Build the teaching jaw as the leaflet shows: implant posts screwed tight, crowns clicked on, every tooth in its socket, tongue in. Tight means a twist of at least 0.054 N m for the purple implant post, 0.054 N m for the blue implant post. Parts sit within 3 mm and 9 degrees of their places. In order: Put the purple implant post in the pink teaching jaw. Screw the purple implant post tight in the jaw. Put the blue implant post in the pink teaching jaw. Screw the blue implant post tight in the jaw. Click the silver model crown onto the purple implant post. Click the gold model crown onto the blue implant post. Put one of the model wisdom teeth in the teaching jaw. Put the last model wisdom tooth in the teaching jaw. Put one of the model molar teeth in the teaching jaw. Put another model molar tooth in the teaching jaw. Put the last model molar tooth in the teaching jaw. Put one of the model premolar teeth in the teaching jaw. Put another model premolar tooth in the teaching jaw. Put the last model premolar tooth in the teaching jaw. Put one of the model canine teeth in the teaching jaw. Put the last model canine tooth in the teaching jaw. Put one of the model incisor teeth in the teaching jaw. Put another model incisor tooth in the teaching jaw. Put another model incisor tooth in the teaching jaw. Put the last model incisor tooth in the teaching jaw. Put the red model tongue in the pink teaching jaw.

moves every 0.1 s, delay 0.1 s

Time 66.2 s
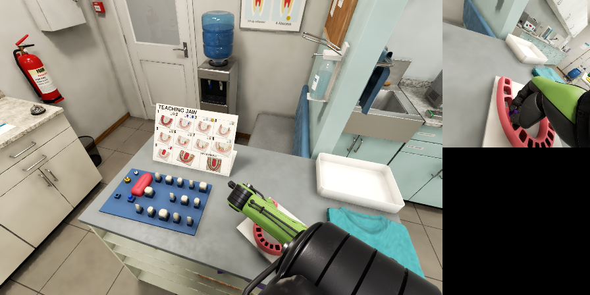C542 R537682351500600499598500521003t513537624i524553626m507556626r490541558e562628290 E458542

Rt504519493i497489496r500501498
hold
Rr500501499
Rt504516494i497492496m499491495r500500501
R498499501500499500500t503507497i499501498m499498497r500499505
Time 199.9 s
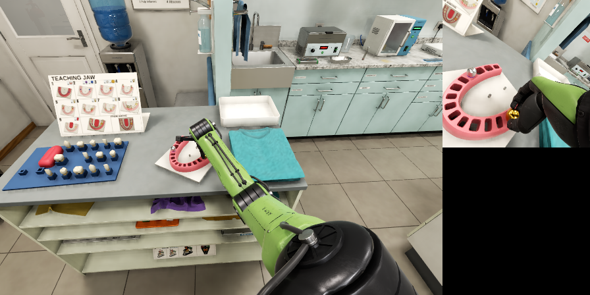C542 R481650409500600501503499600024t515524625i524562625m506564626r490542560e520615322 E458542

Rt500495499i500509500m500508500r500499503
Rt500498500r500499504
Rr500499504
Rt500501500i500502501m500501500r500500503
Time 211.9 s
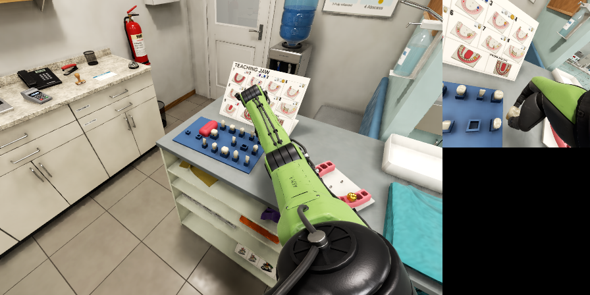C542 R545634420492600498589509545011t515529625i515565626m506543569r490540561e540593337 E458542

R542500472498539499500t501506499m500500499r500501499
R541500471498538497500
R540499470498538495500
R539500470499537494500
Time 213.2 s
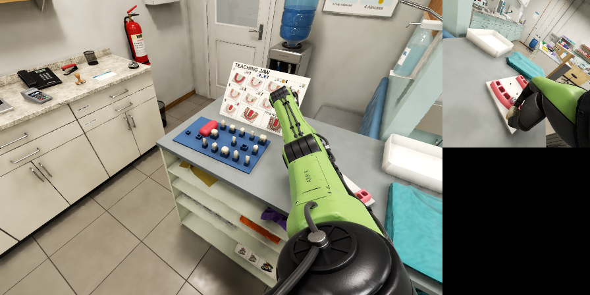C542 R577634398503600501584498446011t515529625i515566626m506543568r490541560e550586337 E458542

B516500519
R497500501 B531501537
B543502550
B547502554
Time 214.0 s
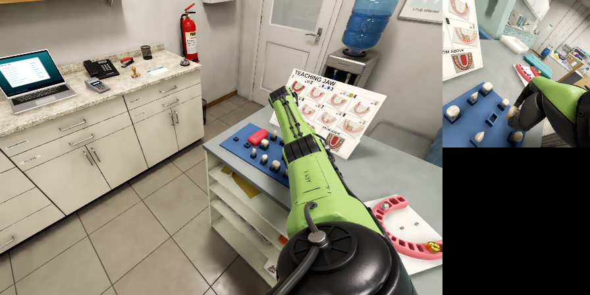C542 R577634397503600500584497446011t515529625i515566626m506543568r490541560e551586336 E458542

R506498497 B506500486
B512500474
R498501503 B519499463
B524499453
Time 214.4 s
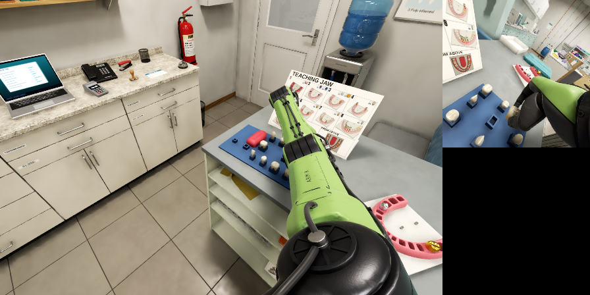C542 R577634398503600501584498446011t515529625i515566626m506543568r490541560e549586339 E458542

R501500500 B529499444
B532498437
B536498429
B538497425
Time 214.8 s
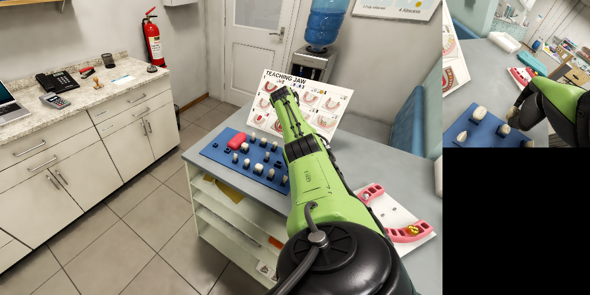C542 R577634398503600500584498446011t515529625i515566626m506543568r490541560e552586338 E458542

R499501501 B540497422
R501500500500501500500 B540497422
B540497423
B539497424
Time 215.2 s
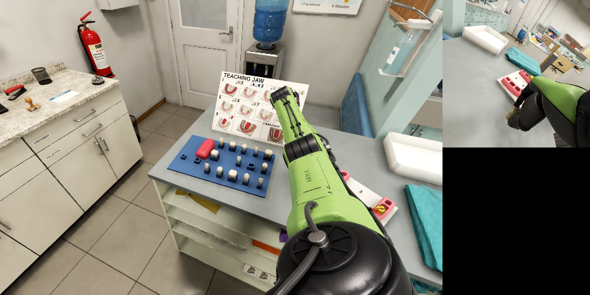C542 R578634398503600500584498445011t515529625i515566626m506543568r490541560e551586337 E458542

B537497429
R499500500 B534497435
B530498443
B525498452
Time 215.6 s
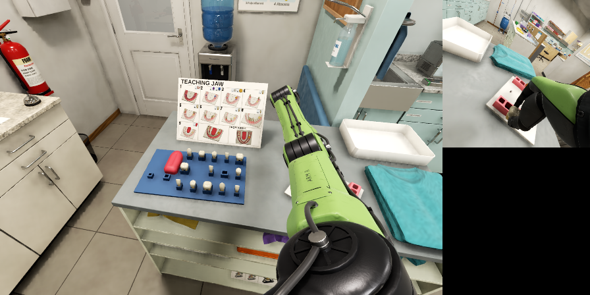C542 R578634398503600500584498445011t515529625i515566626m506543568r490541560e551586337 E458542

R499499499 B520499461
B515499472
R499499499500499500500 B509499483
R498499500
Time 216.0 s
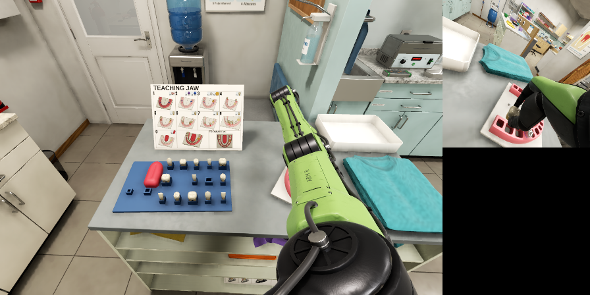C542 R577634398503600500584498445011t515529625i515566626m506543568r490541560e551586337 E458542

hold
hold
R500500499
hold
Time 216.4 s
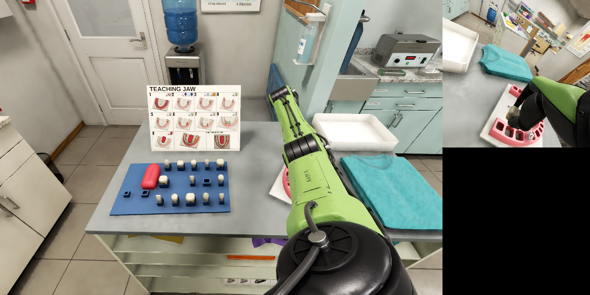C542 R577634398502600500584498446011t515529625i515566626m506543568r490541560e550586338 E458542

hold
hold
R499501499
R496509500501499499500
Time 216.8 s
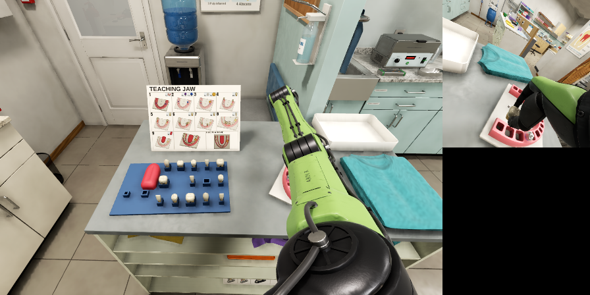C542 R577634398503600500584498446011t515529625i515566626m506543568r490541560e550586337 E458542

R494519501502499498500
R495522501502499498500
R497520500
R499512500501500500500
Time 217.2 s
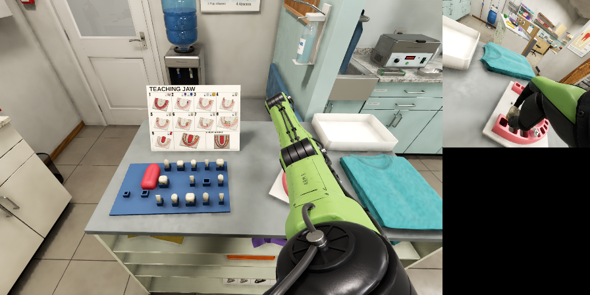C542 R575642398505600502585497447011t515529625i515566626m506543568r490541560e548590336 E458542

hold
hold
hold
hold
hold
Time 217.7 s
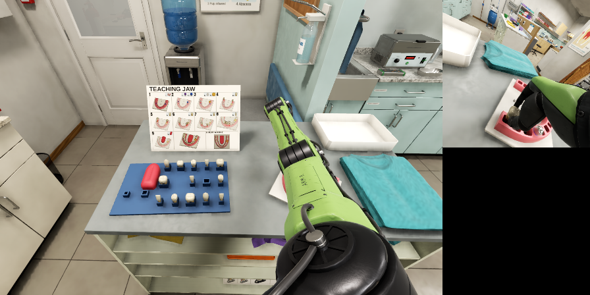C542 R575644398505600503585498447011t515529625i515566626m506543568r490541560e548590336 E458542

hold
R499500499
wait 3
R500502500
R500505499
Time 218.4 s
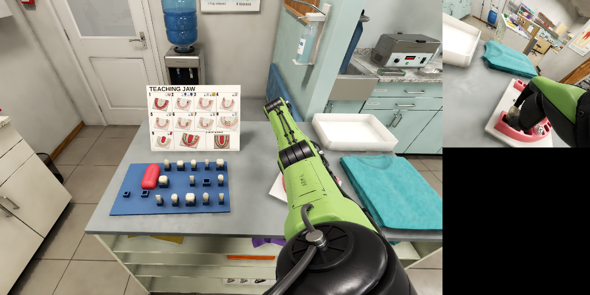C542 R575644398505600503585498447011t515529625i515566626m506543568r490541560e548590336 E458542

R499509499501500499500
R499512499
R500513500501499500500
R500512500
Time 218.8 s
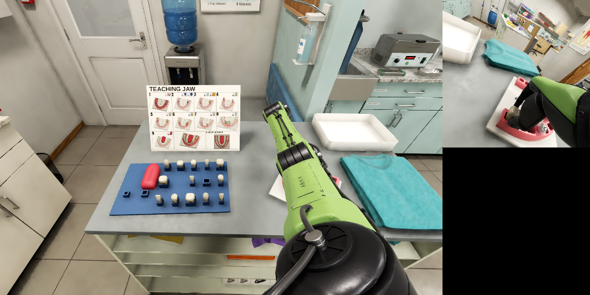C542 R575648398505600504585497447011t515529625i515566626m506543568r490541560e547592336 E458542

R500510500501500500500
R500508500
hold
R499501500
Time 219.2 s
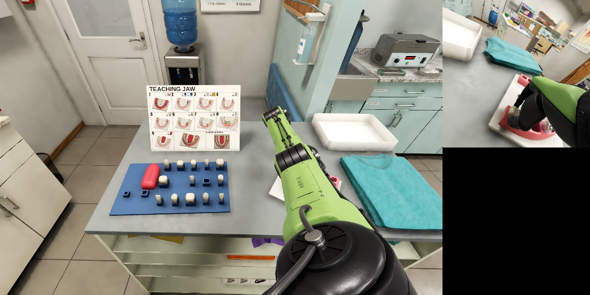C542 R575652398505600505585498447011t515529625i515566626m506543568r490541560e546592336 E458542

hold
hold
R500501500500500500500
hold
hold
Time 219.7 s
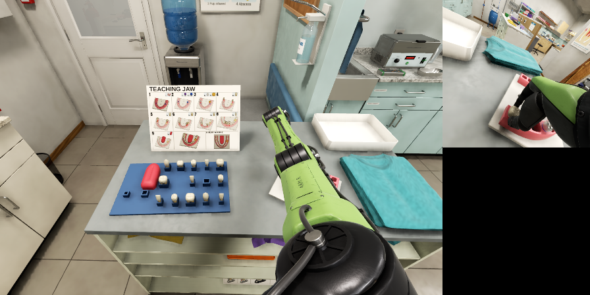C542 R575653398505600505585498447011t515529625i515566626m506543568r490541560e546592336 E458542

Rt501504499i500496499
Rt500501500i500499500
Rt500499500i500501500
Rt500498500i500502500
R500500500t500497500i500503500
Rt500496500i500504500
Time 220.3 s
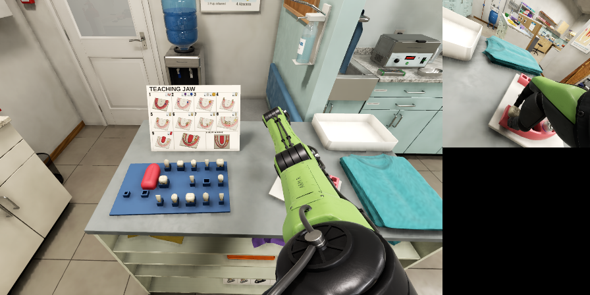C542 R575653398505600505585498447014t516527625i515567626m506543568r490541560e546592336 E458542

Rt500491500i500509500m500500502r500499503
Ri500507499m500499503r500499504
Rt500495499i500504499m500500505r500499504
Rr500500503
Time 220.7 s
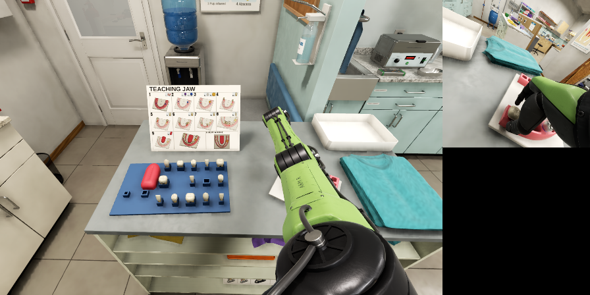C542 R575653398505600505585498447026t515518625i515576625m506543572r490540564e546592336 E458542

hold
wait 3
R499498500
R499491500499500500500i500499500
R500482500498500501500
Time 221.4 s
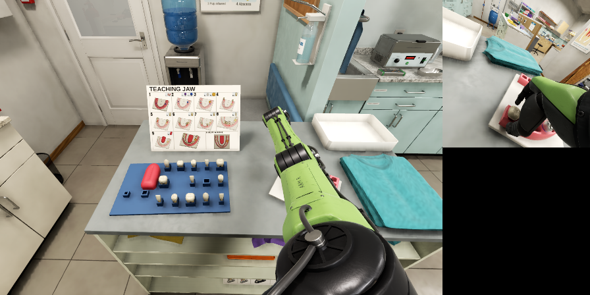C542 R575652398505600505585498447027t515518624i515576625m506543574r490540566e546592336 E458542

R500469500497500502500
R496460502496497503500
R479465508496486505500
R459477513495473508500
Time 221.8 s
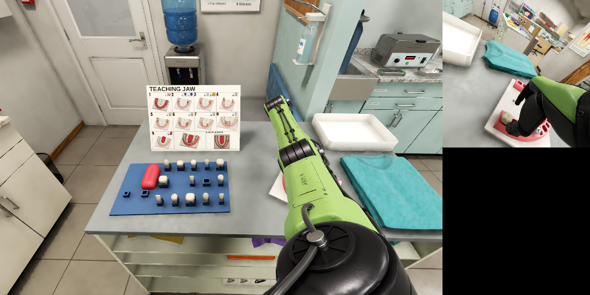C542 R574640399503600501586498449027t515518624i515575625m506543574r490540566e548589337 E458542

R446489516496465508500
R441497516497462507500
R439501514499460506500
R438500513500459506500
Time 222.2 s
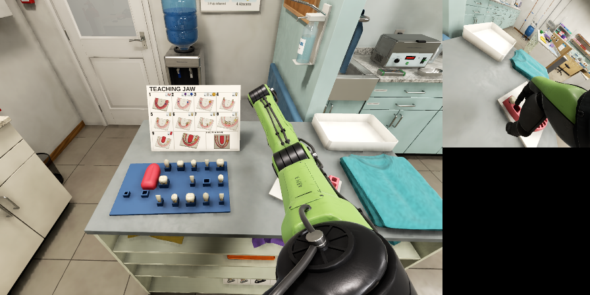C542 R553634404493600494600507494027t515518624i515575625m506543574r490540566e544593336 E458542

R438500512501459505500
R437500510502460503500
R436500508504460502500
R435500507505460501500
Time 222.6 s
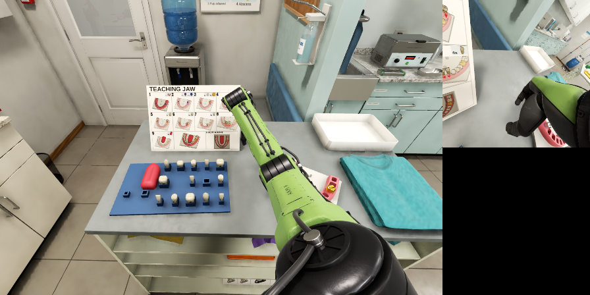C542 R523634409492599490580512559027t515518624i515575625m506543574r490540566e534602332 E458542

R436500505506461500500
R438500503507462499500
R445500501507468499500
R456500499507475499500
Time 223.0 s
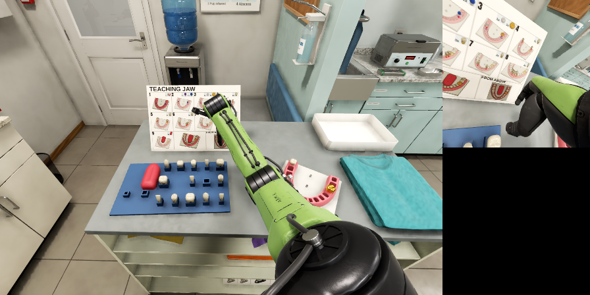C542 R500634411497600494540506591027t515518624i515575625m506543574r490540566e527607330 E458542

R474500499504486500500
hold
hold
hold
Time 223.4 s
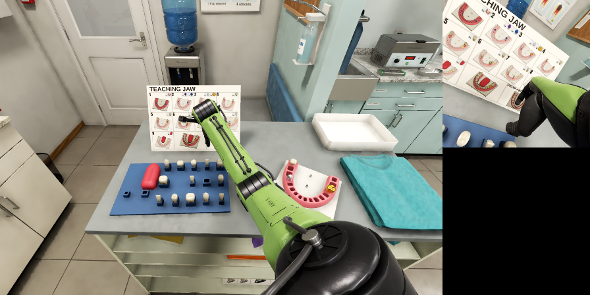C542 R488634411499600500518500598027t515518624i515575625m506543574r490540566e523609327 E458542

hold
hold
B498500505
B495500520
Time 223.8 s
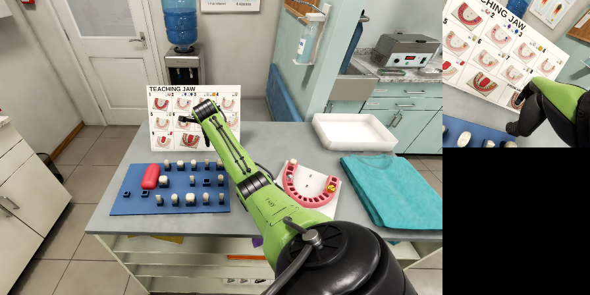C542 R488634411498600500518500598027t515518624i515575625m506543574r490540566e523609327 E458542

R499499499 B490500537
R498499499501499500500 B486499548
B485500548
R501499498500500500500 B488500539
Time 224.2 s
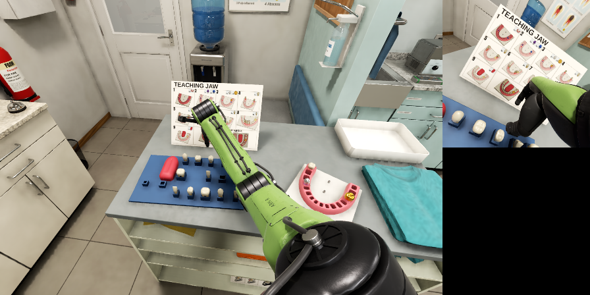C542 R487634411498600501517500599027t515518624i515575625m506543574r490540566e524609328 E458542

R502500500 B492500527
hold
R500501502
hold
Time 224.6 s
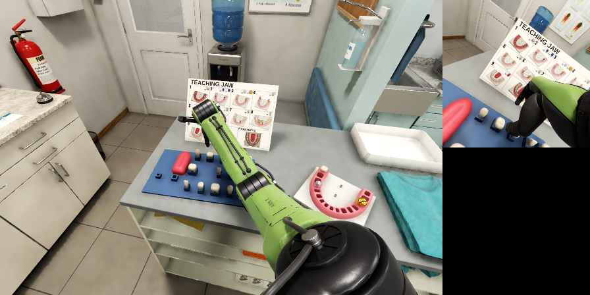C542 R488634411498600500518500598027t515518624i515575625m506543574r490540566e522609327 E458542

R500500500500500500500
hold
hold
hold
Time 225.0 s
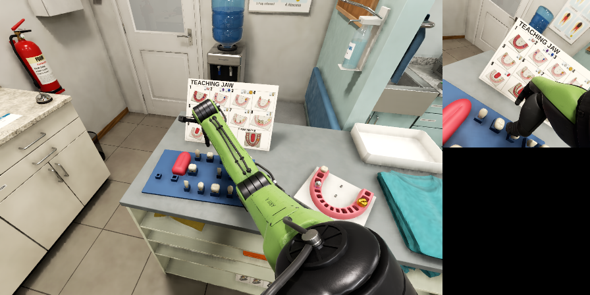C542 R488634411498600500518500598027t515518624i515575625m506543574r490540566e523609327 E458542

hold
hold
hold
R499518499
R499536498500499501500
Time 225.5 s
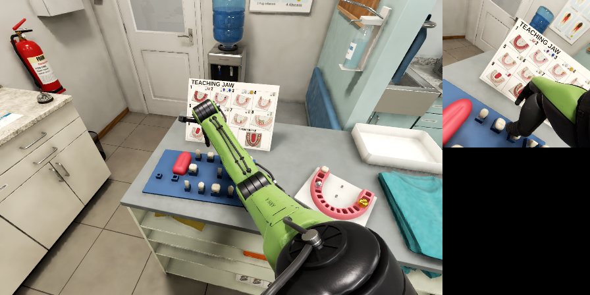C542 R488634411498600501518500598027t515518624i515575625m506543574r490540566e523610327 E458542

R500541498500499501500
R500534500
R500526500501500502500
R500519499
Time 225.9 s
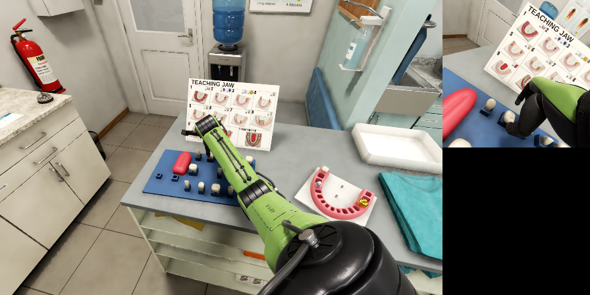C542 R487651411496600500516501599027t515518624i515575625m506543574r490540566e524614323 E458542

R500510499
R500502500500500500500
R500500500
hold
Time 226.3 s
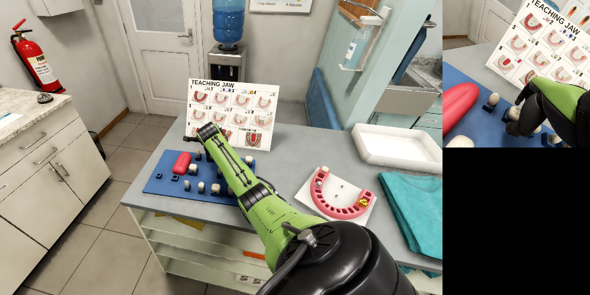C542 R488655411496600500516500599027t515518624i515575625m506543574r490540566e524615322 E458542

hold
Rt500504500i500497500
Ri500496500
Rt500504500i500496500
Rt500504500i500496500
Ri500496500
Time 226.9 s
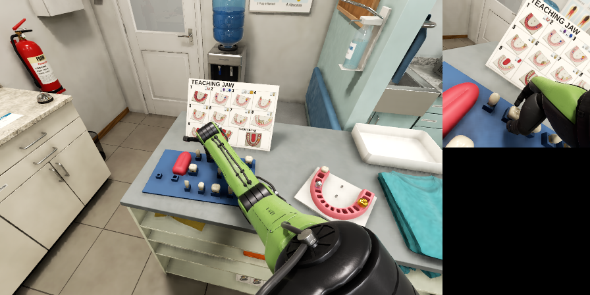C542 R488655411496600500516500599021t516522624i515571625m506543574r490540566e524615322 E458542

Rt500504500i500496500
Rt500504500i500496500
Rt499504500i499496500
Rt500504500i500496500
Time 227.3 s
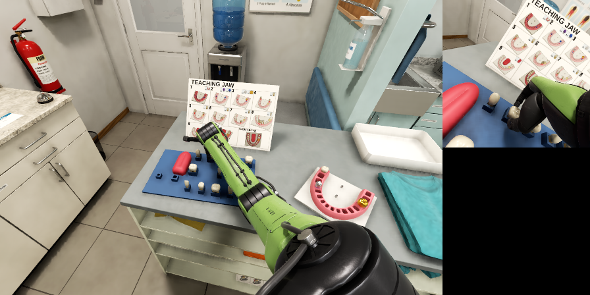C542 R488655411496600500516500599014t516526624i515567625m506543574r490540566e524615322 E458542

Rt500499500i499500500
Rt500503499i501496499m500500499r500500499
Rm500500497r500500497
R500499500t500505499
